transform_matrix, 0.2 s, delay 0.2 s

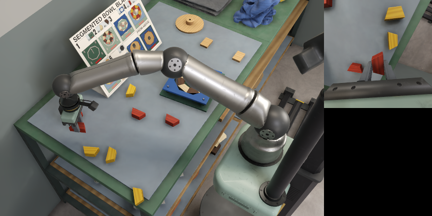R 648 314 110, 1 0 -100, -43 90 0, 29. Camera -18 739 1162, 34 -50 -80, -84 -55 -1
matrix: -0.902 -0.431 0.007 0.648 -0.431 0.902 0.002 0.314 -0.007 -0.001 -1.000 0.110; gripper: 0.029

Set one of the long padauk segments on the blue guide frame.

matrix: -0.932 -0.363 0.003 0.592 -0.363 0.932 0.004 0.217 -0.004 0.002 -1.000 0.131; gripper: 0.018
